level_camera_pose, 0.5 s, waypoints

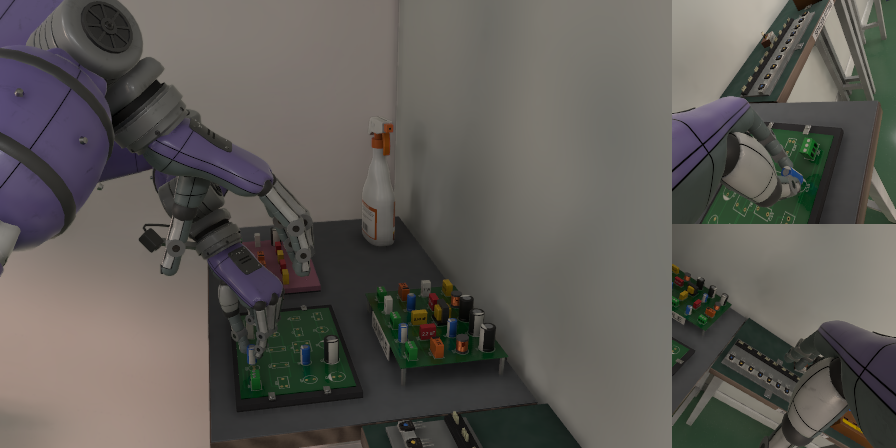R -95 261 576, 0 100 0, 99 0 15, 96, tips 15 -12 123, 21 106 124, 4 106 125, -13 107 122. L -119 499 810, 2 100 -1, -82 2 57, 1, tips 17 -36 124, 17 -59 125, 6 -45 62, -10 -43 55. Base. Camera 546, 0 37 93, 100 1 0
R476565394500600500599500515096t500500500i500500500m500500500r500500500 L470625453502600499418502557001t500500500i500500500m500500500r500500500 B500500500

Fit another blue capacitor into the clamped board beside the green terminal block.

L471627453502600499416502555000t503483494i502516494
